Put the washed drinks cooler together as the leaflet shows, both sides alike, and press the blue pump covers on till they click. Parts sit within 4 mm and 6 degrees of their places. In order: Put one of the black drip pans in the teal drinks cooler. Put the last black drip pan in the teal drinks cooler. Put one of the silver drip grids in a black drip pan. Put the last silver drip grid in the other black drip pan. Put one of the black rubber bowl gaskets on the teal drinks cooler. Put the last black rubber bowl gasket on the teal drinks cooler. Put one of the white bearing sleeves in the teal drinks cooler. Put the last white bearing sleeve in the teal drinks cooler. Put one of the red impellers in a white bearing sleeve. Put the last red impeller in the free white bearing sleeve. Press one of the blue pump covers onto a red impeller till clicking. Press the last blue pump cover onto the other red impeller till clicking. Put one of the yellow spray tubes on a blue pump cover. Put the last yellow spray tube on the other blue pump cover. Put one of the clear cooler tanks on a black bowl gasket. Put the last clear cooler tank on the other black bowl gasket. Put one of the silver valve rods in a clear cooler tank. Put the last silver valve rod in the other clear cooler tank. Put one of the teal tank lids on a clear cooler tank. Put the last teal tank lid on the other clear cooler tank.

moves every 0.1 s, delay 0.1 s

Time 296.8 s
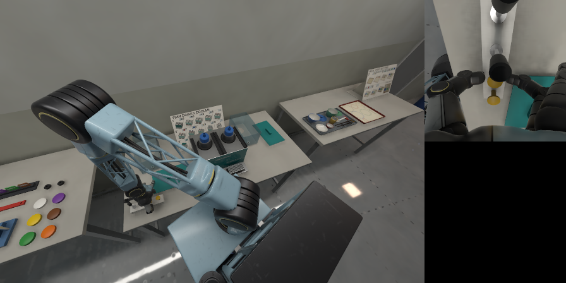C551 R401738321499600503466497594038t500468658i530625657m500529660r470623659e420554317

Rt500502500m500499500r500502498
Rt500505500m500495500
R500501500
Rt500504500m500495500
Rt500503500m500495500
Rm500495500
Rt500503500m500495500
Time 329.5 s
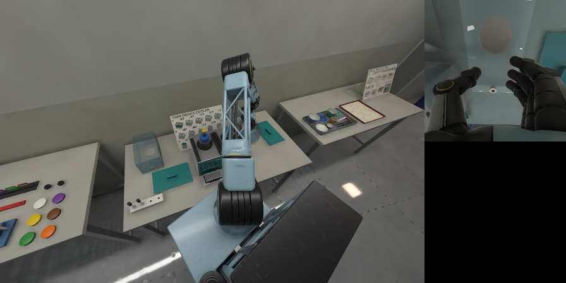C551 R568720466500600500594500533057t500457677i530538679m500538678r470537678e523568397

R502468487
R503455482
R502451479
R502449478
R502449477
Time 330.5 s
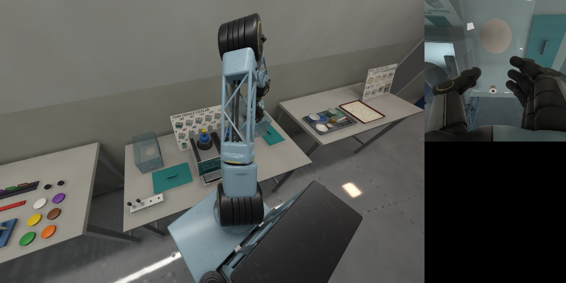C551 R569677447500600501594500533057t500457677i530538679m500538678r470538678e518534372

R490452473
R487454472
R484455472499499500500
R482457471
R479459470
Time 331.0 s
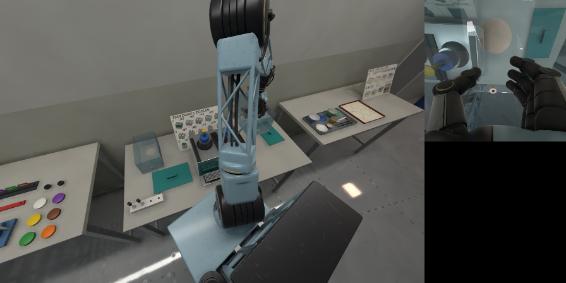C551 R563653432500600501594499533057t500457677i530538679m500538678r470538678e513517350

R474462469
R471465469
R467470468
R464476467
R462486467500500501500
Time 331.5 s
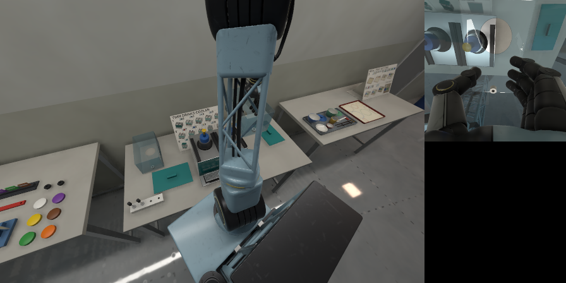C551 R549634416501600501594499533057t500457677i530538679m500538678r470538678e512505323

R463498469
R474513479499499501500
R486524490
R495530497
R499531498
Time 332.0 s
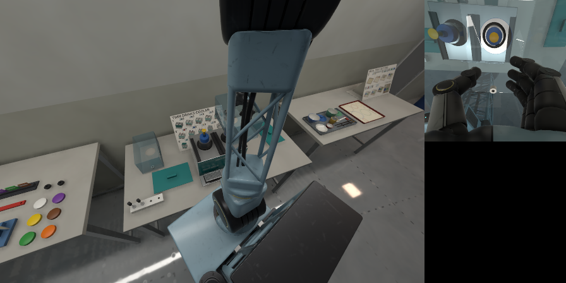C551 R533637403500600501594500534057t500457677i530538679m500538678r470538678e514502309

R500530499
R500530500
R500528500
R500523499
R500512499
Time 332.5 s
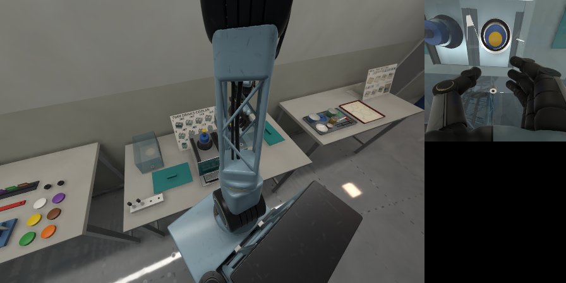C551 R533655403500600500594500534057t500457677i530538679m500538678r470538678e509505322

hold
hold
R500498500
hold
hold
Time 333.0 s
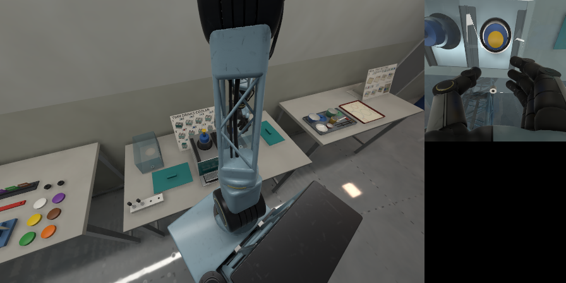C551 R533658403500600500594500534057t500457677i530538679m500538678r470538678e508506325

hold
R500498499
hold
R500499500
R500506500
R500515499
R499520499500501500500
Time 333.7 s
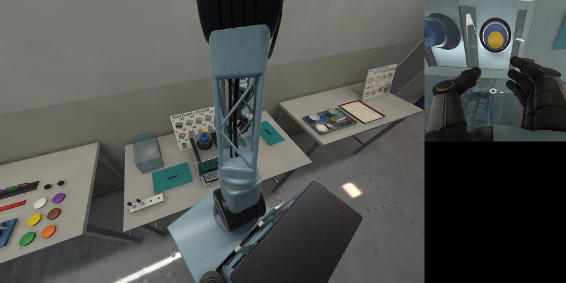C551 R533660403500600501594500534057t500457677i530538679m500538678r470538678e508507326

R499520499
R500520499
R501519499
R500517500
R500513500
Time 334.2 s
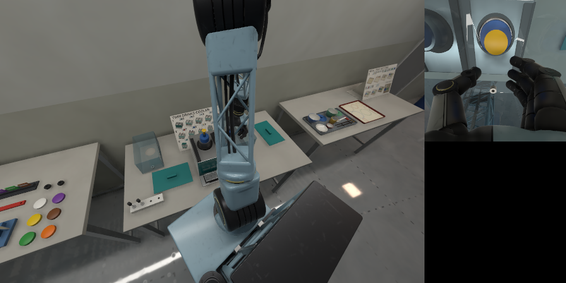C551 R533672402500600500594500533057t500457677i530538679m500538678r470538678e506511336

R500507499
hold
hold
hold
Rt500504499i500496499m500496500r500497500
R500500500t500508499i500492499m500493500r500493500
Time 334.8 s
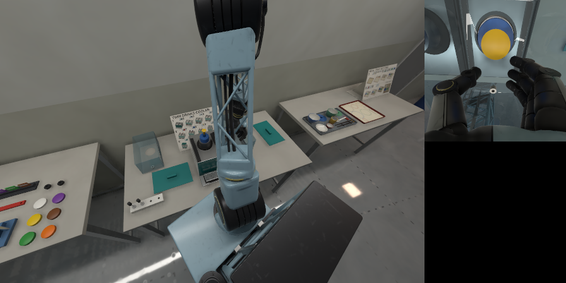C551 R533675403499600500594501533057t500458677i530538679m500538678r470537678e506512340

R500495500t500511500i500489500m500490500r500490500
R500488499t500512500i500495500m500494500r500495500
R500479499t500505500i500495500m500494500r500495500
R499470499t500505500i500496500m500496500r500496500
R500460500t500510497i500494499m500494499r500494499
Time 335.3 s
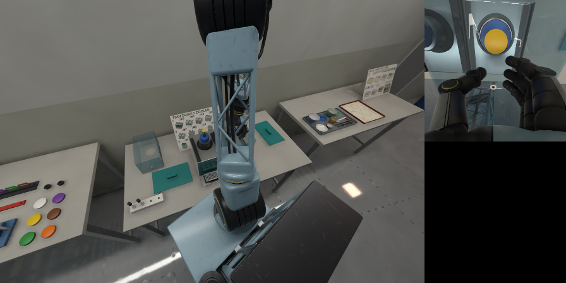C551 R533669402499600501594500533036t500469676i530529678m500528678r470529678e506510335

R499454500t500502500i500499500m500498500r500499500
R495453500t500501500i500499500r500499500
R488457500m500501500
R469471501
R450487501499499500500
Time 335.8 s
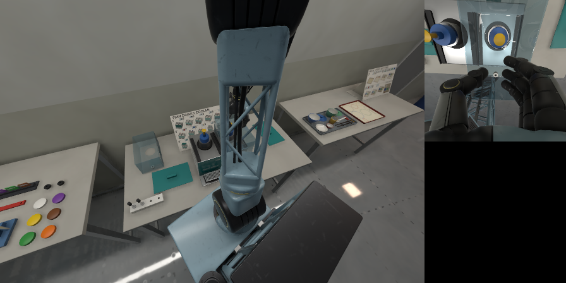C551 R526644403499600501594500533029t500473676i530525678m500525678r470526678e510503313

R439501501
R437508501
R439511500
R439512500
R438513500500499501500
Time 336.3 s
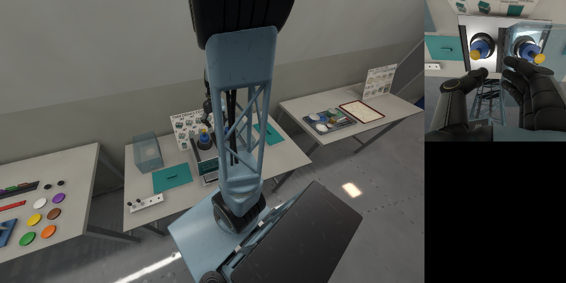C551 R497647403500600500594499534030t500473676i530525678m500526678r470525678e504503313

R439514501
R440515501
R440517501500499501500
R441519502
R442521502
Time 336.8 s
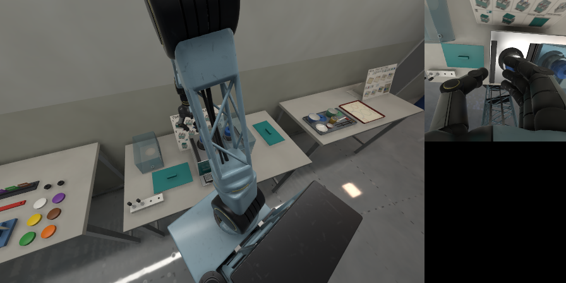C551 R464656404501600500594499535030t500473676i530525678m500526678r470525678e489508320

R442522503
R442522503500499501500
R443523503
R443524503
R443524503
